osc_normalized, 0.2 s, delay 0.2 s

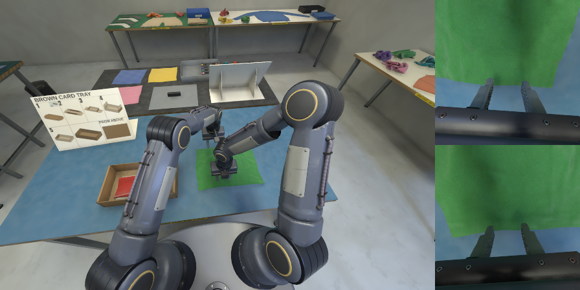R 380 -79 55, -1 0 -100, 0 -100 0, 44. L 582 -56 59, 0 0 -100, 0 100 0, 46. Base. Camera 49 -10 735, 61 -8 -79, -13 -99 0

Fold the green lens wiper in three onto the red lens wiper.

[-0.005, 0.021, -0.017, 0.000, 0.000, 0.000, 0.19, 0.005, -0.004, -0.031, 0.000, 0.000, 0.000, 0.22, 0.000, 0.000, 0.000]
